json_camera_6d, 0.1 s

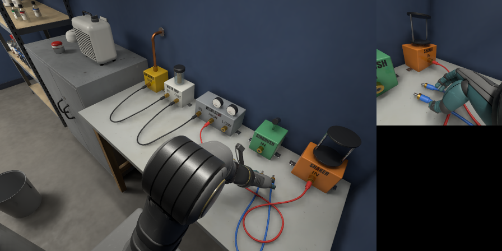R 254 184 683, 29 19 94, 87 35 -34, 30, tips 9 18 104, 18 61 105, 4 61 105. Base. Camera 651, 3 -72 -69
{"arm": {"position": [0.254, 0.184, 0.683], "rotation": [0.397, -0.916, 0.067, 0.872, 0.353, -0.341], "gripper": 0.030, "thumb": [0.009, 0.018, 0.104], "index": [0.018, 0.061, 0.105], "middle": [0.004, 0.061, 0.105]}, "base": [0.000, 0.000, 0.000]}

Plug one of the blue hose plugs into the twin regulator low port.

{"arm": {"position": [0.250, 0.189, 0.689], "rotation": [0.394, -0.916, 0.067, 0.873, 0.351, -0.338], "gripper": 0.030, "thumb": [0.009, 0.018, 0.104], "index": [0.017, 0.060, 0.105], "middle": [0.004, 0.061, 0.105]}, "base": [0.000, 0.000, 0.000]}
